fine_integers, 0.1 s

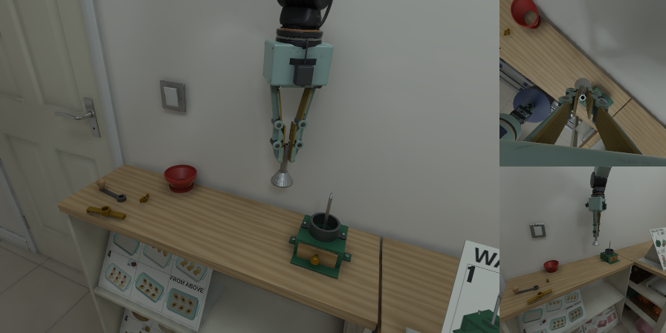R 784 -212 1097, 1 0 -100, 54 -84 1, 16. Camera 176 -356 1395, 82 31 -49, 38 -92 5
78429,-21163,109676,30117,8837,142,1623

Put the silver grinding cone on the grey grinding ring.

77121,-26494,112554,30316,8300,-1,0
